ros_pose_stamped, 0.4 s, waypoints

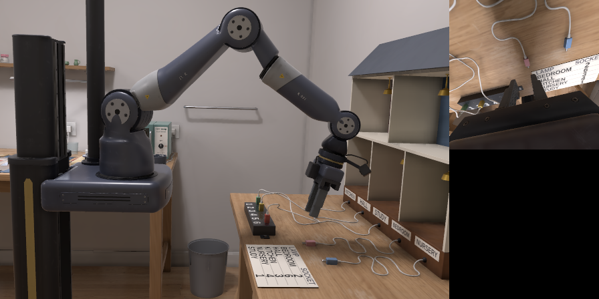R 541 -123 870, -28 2 -96, 0 -100 -2, 31. Base. Camera 265 -1107 1158, 5 99 -14, 100 -5 3
pose: {position: {x: 0.5405, y: -0.1227, z: 0.8697}, orientation: {x: -0.990, y: -0.003, z: 0.140, w: 0.012}}
gripper: {position: 0.0307}
base: {forward: 0.0000, left: 0.0000, turn_left: 0.000}

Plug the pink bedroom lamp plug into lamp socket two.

pose: {position: {x: 0.5475, y: -0.1305, z: 0.8245}, orientation: {x: -0.966, y: -0.002, z: 0.257, w: 0.002}}
base: {forward: 0.0000, left: -0.0001, turn_left: 0.000}
